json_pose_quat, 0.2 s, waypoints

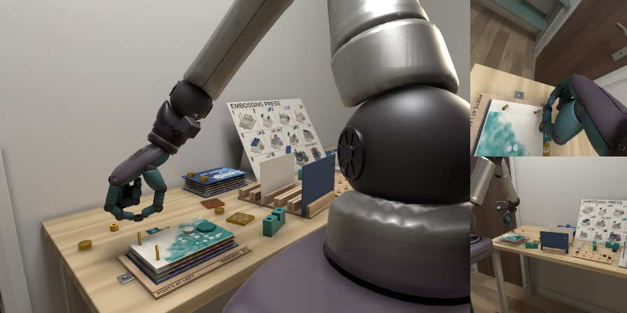R 463 79 80, 0 0 -100, 39 92 0, 4, tips 18 32 107, 18 59 108, 6 44 68, -10 41 61, -21 40 55. Base. Camera -23 296 298, 71 -67 -21, -69 -72 -3
{"arm": {"position": [0.463, 0.079, 0.080], "rotation": [0.000, 0.201, 0.980, -0.001], "gripper": 0.004, "thumb": [0.018, 0.032, 0.107], "index": [0.018, 0.059, 0.108], "middle": [0.006, 0.044, 0.068], "ring": [-0.010, 0.041, 0.061], "little": [-0.021, 0.040, 0.055]}, "base": [0.000, 0.000, 0.000]}

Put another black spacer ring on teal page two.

{"arm": {"position": [0.463, 0.079, 0.077], "rotation": [-0.006, 0.201, 0.980, 0.003], "gripper": 0.001, "thumb": [0.018, 0.034, 0.105], "index": [0.018, 0.056, 0.107], "ring": [-0.010, 0.041, 0.062]}}
